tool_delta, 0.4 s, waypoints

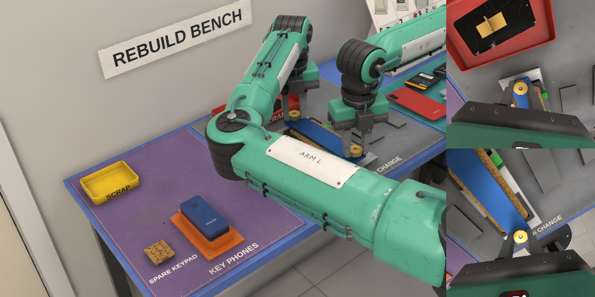R 212 665 882, 0 100 1, 99 0 16, 28. L 100 665 1043, 1 100 0, 99 -1 10, 28. Base. Camera 719, -6 58 81, 99 11 0

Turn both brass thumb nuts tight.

R500500500500500500472 L500501500499500513472 B500500500
